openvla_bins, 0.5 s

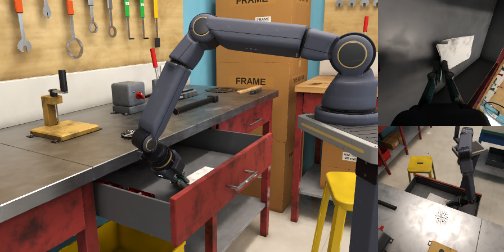R -18 164 1015, 39 57 72, 39 -82 43, 3. Camera 438, -3 -97 -25

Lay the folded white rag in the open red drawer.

119 120 112 118 127 134 76
